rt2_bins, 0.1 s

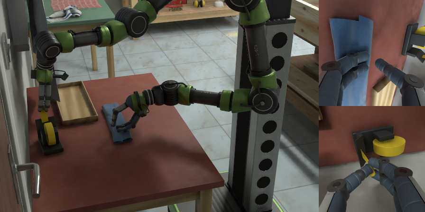R 754 50 896, 16 32 -93, -14 94 30, 0, tips 0 -6 146, 12 3 147, -12 3 148. L 496 87 800, 71 0 -71, 71 0 71, 10, tips 0 14 146, 12 -13 147, -12 -13 147. Base. Camera 704 1566 1650, -22 -86 -46, -97 25 -1

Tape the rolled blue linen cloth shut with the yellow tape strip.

0 128 128 133 127 128 128 255 128 128 128 128 128 128 128 128 128 128 128 128 128 128 128 218 128 128 128 128 128 128 128 128 128 128 128 128
